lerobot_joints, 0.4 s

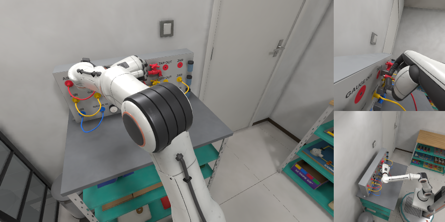R joints -19 22 84 -108 99 98, 743 -47 231, 48 -50 -73, -1 -83 56, 0, tips 26 51 154, 26 79 157, 9 64 89, -14 62 79, -31 60 72. Torso joints 357. Base. Head -23 38. Camera 21 123 586, 72 -31 -62, -40 -92 0
{"j1.pos": -18.8, "j2.pos": 21.7, "j3.pos": 83.8, "j4.pos": -107.8, "j5.pos": 99.4, "j6.pos": 98.3, "grip.pos": 0, "thumb_x.pos": 25.7, "thumb_y.pos": 50.7, "thumb_z.pos": 154.0, "index_x.pos": 25.9, "index_y.pos": 78.9, "index_z.pos": 156.9, "middle_x.pos": 9.4, "middle_y.pos": 64.0, "middle_z.pos": 88.8, "ring_x.pos": -14.4, "ring_y.pos": 61.6, "ring_z.pos": 79.1, "little_x.pos": -31.2, "little_y.pos": 59.7, "little_z.pos": 71.9, "t1.pos": 357.5, "forward.pos": 0.0, "left.pos": 0.0, "turn_left.pos": 0.0, "pan.pos": -23.5, "tilt.pos": 38.5}

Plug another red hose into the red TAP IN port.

{"j1.pos": -18.7, "j2.pos": 24.2, "j3.pos": 80.1, "j4.pos": -107.9, "j5.pos": 101.3, "j6.pos": 95.7, "grip.pos": 0, "thumb_x.pos": 26.7, "thumb_y.pos": 59.7, "thumb_z.pos": 149.9, "index_x.pos": 27.4, "index_y.pos": 69.9, "index_z.pos": 151.9, "middle_x.pos": 9.4, "middle_y.pos": 63.7, "middle_z.pos": 89.5, "ring_x.pos": -15.0, "ring_y.pos": 61.4, "ring_z.pos": 79.3, "little_x.pos": -30.5, "little_y.pos": 59.5, "little_z.pos": 72.6, "t1.pos": 357.5, "forward.pos": 0.0, "left.pos": 0.1, "turn_left.pos": 0.0, "pan.pos": -23.4, "tilt.pos": 38.5}
